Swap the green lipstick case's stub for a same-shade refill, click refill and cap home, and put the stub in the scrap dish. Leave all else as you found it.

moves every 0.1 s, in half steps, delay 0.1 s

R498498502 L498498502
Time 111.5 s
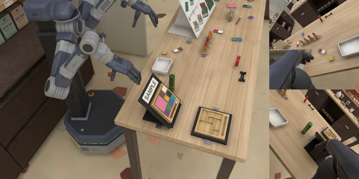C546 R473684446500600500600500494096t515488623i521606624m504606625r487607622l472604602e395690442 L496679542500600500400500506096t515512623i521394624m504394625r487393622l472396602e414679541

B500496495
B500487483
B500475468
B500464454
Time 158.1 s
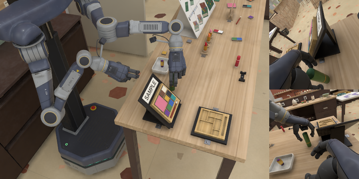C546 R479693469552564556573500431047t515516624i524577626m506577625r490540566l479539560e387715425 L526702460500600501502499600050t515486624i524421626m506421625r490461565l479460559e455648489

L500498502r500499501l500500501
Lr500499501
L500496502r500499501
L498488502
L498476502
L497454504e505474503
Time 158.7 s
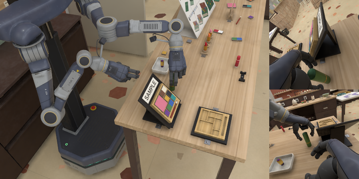C546 R479693469552564556573500431047t515516624i524577626m506577625r490540566l479539560e387715425 L526701460500600501502499600050t515486624i524421626m506421625r490460566l478461560e455648489

L499436506e507464506
L500424518e507462508
L499422536e506460509
L498430549
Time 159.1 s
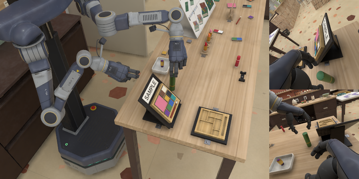C546 R479693468552564556573500431047t515516624i524577626m506577625r490540566l479539560e387715425 L526687462500600501502499600050t515486624i524421625m506421625r490460566l478461560e455641490

L499444553
L500460541
L499474526
L497488514
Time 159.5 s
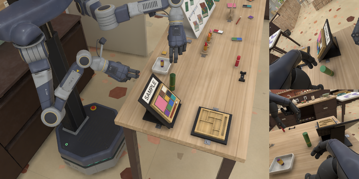C546 R479693469552564556573500431047t515516624i524577626m506577625r490540566l479539560e387715425 L527676471500600500502500600050t515486624i524421625m506421625r490460566l478461560e456635492

L499496506
hold
hold
hold
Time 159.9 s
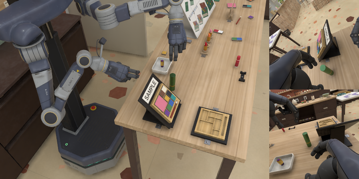C546 R479693469552564556573500431047t515516624i524577626m506577625r490540566l479539560e387715425 L527675472500600501502499600050t515486624i524421625m506421625r490460566l478461560e456634492

hold
hold
hold
hold
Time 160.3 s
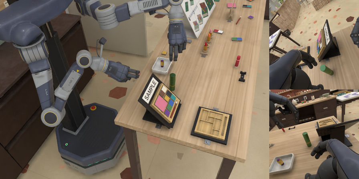C546 R479693469552564556573500431047t515516624i524577626m506577625r490540566l479539560e387715425 L527675472500600501502499600050t515486624i524421626m506421625r490460566l478461560e456634492

done
